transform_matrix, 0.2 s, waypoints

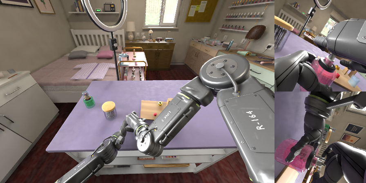R 466 3 100, 84 -28 -47, 33 94 2, 27, tips 13 12 91, 13 67 92, 5 36 62, -8 34 54, -19 33 47. L 461 1 48, 34 -91 -22, -94 -33 -10, 56, tips 13 -4 104, 17 -73 105, 3 -73 105, -11 -74 102, -23 -70 92. Base. Camera 160 4 520, 78 0 -62, 0 -100 0
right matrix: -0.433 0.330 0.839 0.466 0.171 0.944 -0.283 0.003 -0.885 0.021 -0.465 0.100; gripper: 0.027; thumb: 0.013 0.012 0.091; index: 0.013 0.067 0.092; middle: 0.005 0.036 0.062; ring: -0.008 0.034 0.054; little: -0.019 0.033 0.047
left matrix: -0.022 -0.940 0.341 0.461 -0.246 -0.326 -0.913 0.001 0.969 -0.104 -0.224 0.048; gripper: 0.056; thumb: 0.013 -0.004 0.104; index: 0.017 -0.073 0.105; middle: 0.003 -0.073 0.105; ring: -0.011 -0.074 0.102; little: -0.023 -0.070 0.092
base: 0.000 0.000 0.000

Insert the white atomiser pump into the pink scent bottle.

right matrix: -0.421 0.340 0.841 0.467 0.177 0.940 -0.291 0.001 -0.890 0.026 -0.456 0.103; gripper: 0.026; index: 0.013 0.067 0.091; ring: -0.008 0.034 0.056; little: -0.018 0.032 0.050
left matrix: -0.022 -0.940 0.341 0.460 -0.246 -0.326 -0.913 0.001 0.969 -0.104 -0.224 0.049; gripper: 0.042; thumb: 0.013 -0.039 0.097; index: 0.017 -0.055 0.104; middle: 0.004 -0.064 0.104; ring: -0.010 -0.069 0.102; little: -0.022 -0.066 0.093
